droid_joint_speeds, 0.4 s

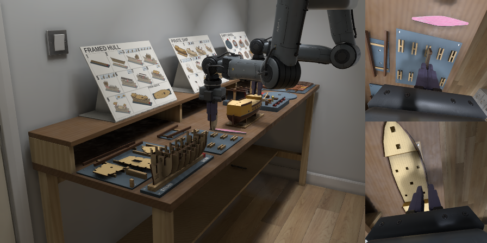R joints -22 -3 6 120 -2 -98 -94, 302 -271 942, 0 1 -100, -100 1 0, 16. L joints 0 1 -38 93 36 -92 92, 371 58 893, 1 -1 -100, -100 -1 -1, 4. Torso joints 774. Base. Camera -215 1296 1277, 48 -83 -28, -86 -50 -1

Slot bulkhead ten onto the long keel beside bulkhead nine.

[0.00, 0.00, 0.00, 0.00, 0.00, 0.00, 0.00, 0.83, -0.13, 0.40, 0.14, 0.57, 0.29, -0.35, 0.25, 1.00, 0.000, 0.000, 0.000, 0.000]
